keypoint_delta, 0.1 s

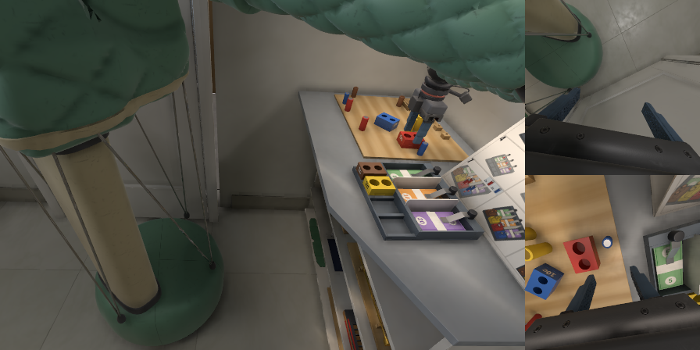R 492 442 741, -1 100 0, 0 0 -100, 61. L -624 650 909, 0 100 0, -77 0 63, 110. Base. Camera 1306, 5 65 75, 100 -7 0

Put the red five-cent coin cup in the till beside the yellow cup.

R524502533501500500500501500 L500500500 B500500500
